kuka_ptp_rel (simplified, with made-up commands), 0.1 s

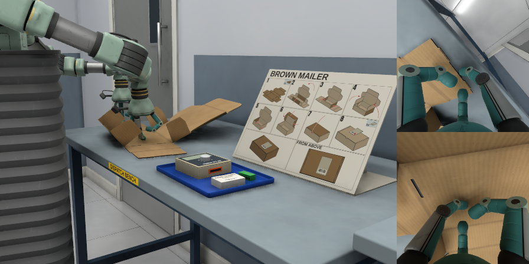R joints 67 2 -94 79 92 -90 52, 465 86 812, 6 8 -99, 56 82 10, 12, tips 0 3 143, 17 10 109, -17 10 108. L joints 30 55 -33 86 98 -107 -38, 449 446 814, 0 -7 -100, -5 100 -7, 10, tips 0 0 146, 17 -10 108, -16 -10 108. Torso joints 423. Base. Camera 188 -1342 1125, 32 93 -20, 95 -32 0

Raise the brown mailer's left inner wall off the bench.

R: GRIP(34.6)
L: PTP_REL {A1 0.12, A2 -0.16, A3 -0.29, A4 0.59, A5 0.00, A6 -0.19, A7 0.84}
L: GRIP(11.6)
L: SET_thumb({thumb_x 0.0, thumb_y 0.9, thumb_z 0.8})
